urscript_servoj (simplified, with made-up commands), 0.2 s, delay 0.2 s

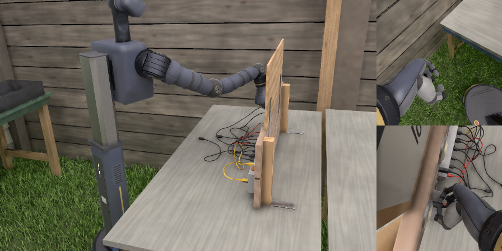R joints 58 9 -1 42 -9 -97 164, 702 -375 155, 61 -13 -78, -78 -27 -57, 1, tips 16 35 106, 21 57 109, 6 45 63, -10 43 56, -22 42 50. L joints -4 40 18 125 57 -100 28, 387 333 191, -26 -33 -91, -95 -8 31, 14, tips 17 -27 106, 17 -67 107, 7 -43 74, -10 -40 66, -21 -39 60. Torso joints 785. Base. Camera -827 -1467 828, 60 71 -38, 75 -66 -5
right: servoj([1.0059, 0.1553, -0.0241, 0.7369, -0.1635, -1.6947, 2.8621])
right: rq_move(251)
right: set_thumb([0.016, 0.035, 0.106])
right: set_index([0.021, 0.057, 0.109])
right: set_middle([0.006, 0.045, 0.063])
right: set_ring([-0.010, 0.043, 0.056])
right: set_little([-0.022, 0.042, 0.050])
left: servoj([-0.0614, 0.6974, 0.3150, 2.1757, 0.9947, -1.7398, 0.4887])
left: rq_move(219)
left: set_thumb([0.017, -0.027, 0.106])
left: set_index([0.017, -0.067, 0.107])
left: set_middle([0.007, -0.043, 0.074])
left: set_ring([-0.010, -0.040, 0.066])
left: set_little([-0.021, -0.039, 0.060])
set_torso([0.785])
set_base([0.000, 0.000, 0.0000])

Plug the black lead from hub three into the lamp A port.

right: servoj([1.0633, 0.1704, -0.0214, 0.6262, -0.1633, -1.6346, 2.8503])
right: rq_move(255)
right: set_thumb([0.020, 0.055, 0.094])
right: set_index([0.023, 0.035, 0.093])
right: set_little([-0.021, 0.041, 0.051])
left: servoj([-0.0529, 0.6980, 0.3035, 2.1757, 0.9897, -1.7421, 0.4956])
left: rq_move(218)
left: set_middle([0.007, -0.044, 0.074])
left: set_little([-0.021, -0.040, 0.059])
set_base([0.000, 0.000, 0.0002])
